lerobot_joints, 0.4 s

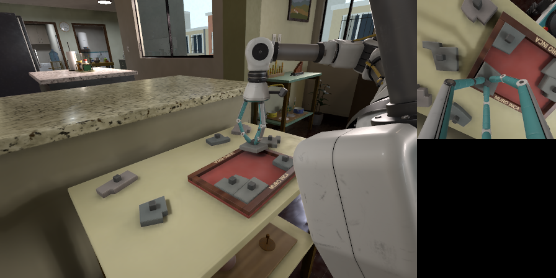R joints 143 62 -108 111 -74 93 129, 537 -244 805, 0 0 -100, -15 99 0, 13, tips 0 -10 199, 12 7 199, -12 7 199. Torso joints 94. Base. Camera 82 280 1104, 75 -53 -39, -59 -80 -4
{"j1.pos": 142.7, "j2.pos": 61.6, "j3.pos": -108.1, "j4.pos": 111.3, "j5.pos": -74.2, "j6.pos": 93.1, "j7.pos": 129.5, "grip.pos": 7, "thumb_x.pos": 0.0, "thumb_y.pos": -10.4, "thumb_z.pos": 198.7, "index_x.pos": 11.8, "index_y.pos": 7.4, "index_z.pos": 199.0, "middle_x.pos": -12.3, "middle_y.pos": 7.0, "middle_z.pos": 199.4, "t1.pos": 94.0, "forward.pos": 0.0, "left.pos": 0.0, "turn_left.pos": 0.0}

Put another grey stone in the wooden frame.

{"j1.pos": 142.4, "j2.pos": 61.6, "j3.pos": -108.2, "j4.pos": 111.3, "j5.pos": -74.4, "j6.pos": 93.0, "j7.pos": 129.5, "grip.pos": 0, "thumb_x.pos": 0.0, "thumb_y.pos": 1.4, "thumb_z.pos": 194.6, "index_x.pos": -6.0, "index_y.pos": -1.2, "index_z.pos": 191.9, "middle_x.pos": 6.6, "middle_y.pos": -2.2, "middle_z.pos": 191.5, "t1.pos": 94.1, "forward.pos": 0.1, "left.pos": 0.1, "turn_left.pos": 0.0}
